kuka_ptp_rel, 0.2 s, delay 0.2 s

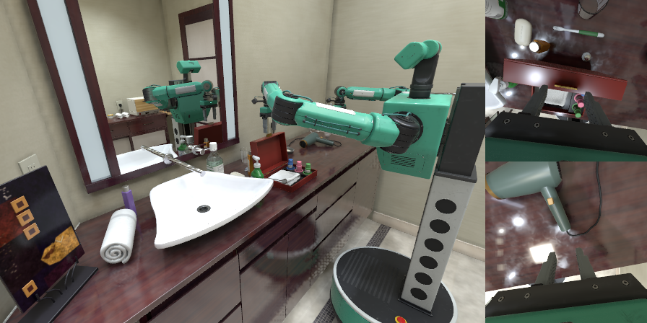R joints 105 74 -97 106 -84 95 -140, 525 -448 178, 1 0 -100, -12 -99 0, 35. L joints 107 35 -95 85 -77 96 -134, 652 197 253, 0 0 -100, -6 -100 0, 64. Torso joints 590. Base. Camera -49 1236 569, 61 -70 -37, -77 -64 -4

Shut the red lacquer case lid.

L: PTP_REL {A1 -0.72, A2 0.19, A3 -0.18, A4 0.60, A5 -0.53, A6 -0.73, A7 0.32}
